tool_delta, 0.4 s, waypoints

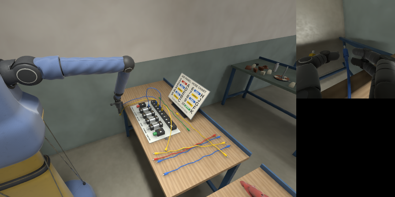R -364 1067 1345, -12 90 42, -22 -44 87, 31, tips 0 -27 159, 15 26 160, -15 26 160. Base. Camera 1847, -1 57 82, 100 2 0

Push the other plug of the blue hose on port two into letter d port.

R500500500500500500485t500507500i500492500m500492500 B500500500
